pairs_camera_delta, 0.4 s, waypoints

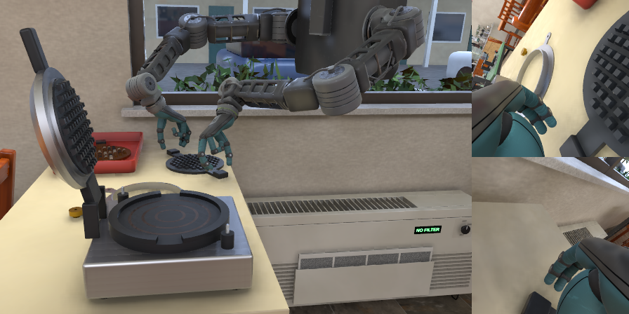R -208 -43 1399, 1 97 24, 80 -16 59, 54, tips 15 12 124, 24 81 125, 6 82 125, -10 40 66. L -48 18 1195, 24 97 -6, 79 -17 59, 54, tips 15 -12 124, 24 -82 125, 7 -82 126, -10 -40 66. Base. Camera 1261, 2 -96 -29

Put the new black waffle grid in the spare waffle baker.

R: position x=+0 y=+4 z=+2 rotation rx=+0.0 ry=-0.5 rz=-0.2 grip=-6 thumb thumb_x=+0 thumb_y=+5 thumb_z=+0 index index_x=+0 index_y=-5 index_z=+0 middle middle_x=+0 middle_y=-5 middle_z=+0 ring ring_x=+0 ring_y=+0 ring_z=-1 | L: position x=+1 y=+3 z=+2 grip=-6 thumb thumb_x=+0 thumb_y=-5 thumb_z=+0 index index_x=+0 index_y=+5 index_z=+0 middle middle_x=+0 middle_y=+5 middle_z=+0 ring ring_x=+0 ring_y=+0 ring_z=+0 | base forward=+0 left=+0 turn_left=+0.0
